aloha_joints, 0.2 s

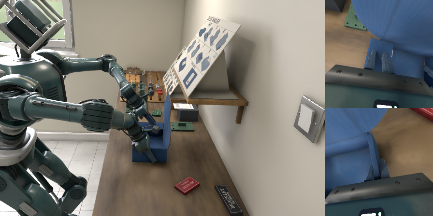R joints 96 30 -120 102 -126 59 -85, 537 -131 821, 51 -4 -86, -9 -100 -1, 9. L joints 89 30 -102 103 -132 70 -100, 558 88 887, 61 -1 -79, -7 -100 -4, 19. Torso joints 346. Base. Camera 391 -1092 1487, 16 90 -40, 99 -15 7
[1.562, 0.518, -1.785, 1.792, -2.300, 1.216, -1.746, 0.17, 1.673, 0.518, -2.101, 1.784, -2.199, 1.033, -1.491, 0.09, 0.346, 0.000, 0.000, 0.000]

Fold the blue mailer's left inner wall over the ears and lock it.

[1.555, 0.522, -1.787, 1.784, -2.292, 1.205, -1.755, 0.18, 1.664, 0.519, -2.105, 1.785, -2.221, 1.028, -1.475, 0.08, 0.347, 0.000, 0.000, 0.000]
